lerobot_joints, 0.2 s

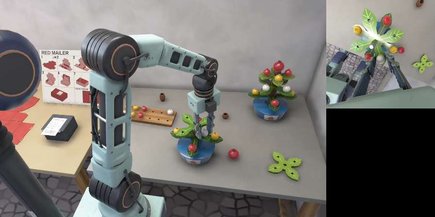R joints 20 10 -12 116 2 53 -73, 372 -207 192, 0 -1 -100, 64 -77 1, 37. Torso joints 287. Base. Camera -312 -261 890, 73 22 -64, 20 -97 -10
{"j1.pos": 20.1, "j2.pos": 10.0, "j3.pos": -12.0, "j4.pos": 116.5, "j5.pos": 2.3, "j6.pos": 53.4, "j7.pos": -73.2, "grip.pos": 27, "t1.pos": 287.3, "forward.pos": 0.0, "left.pos": 0.0, "turn_left.pos": 0.0}

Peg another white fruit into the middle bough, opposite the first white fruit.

{"j1.pos": 20.1, "j2.pos": 9.1, "j3.pos": -12.1, "j4.pos": 115.7, "j5.pos": 2.1, "j6.pos": 55.0, "j7.pos": -73.1, "grip.pos": 27, "t1.pos": 287.4, "forward.pos": -0.2, "left.pos": -0.1, "turn_left.pos": 0.0}
